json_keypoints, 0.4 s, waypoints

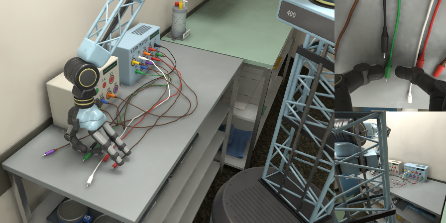R 831 -179 16, 5 13 -99, -67 74 6, 16, tips 0 -21 157, 30 122 159, 0 18 160, -30 124 157. Base. Camera 1052 678 790, -42 -70 -57, -87 49 4
{"arm": {"points": [825.7, -194.0, 134.6, 843.5, -192.1, 14.6, 819.2, -165.3, 16.9], "thumb": [0.0, -21.3, 157.4], "index": [30.3, 122.4, 159.1], "middle": [0.0, 18.2, 160.5], "ring": [-30.3, 124.4, 157.0]}, "base": [0.0, 0.0, 0.000]}

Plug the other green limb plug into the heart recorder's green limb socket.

{"arm": {"points": [825.7, -195.2, 118.9, 844.0, -193.6, -1.1, 819.7, -166.8, 1.0], "thumb": [0.0, -21.6, 157.5], "index": [30.3, 124.9, 156.6], "middle": [0.0, 18.1, 160.5], "ring": [-30.3, 124.5, 156.9]}, "base": [0.1, 0.0, 0.000]}
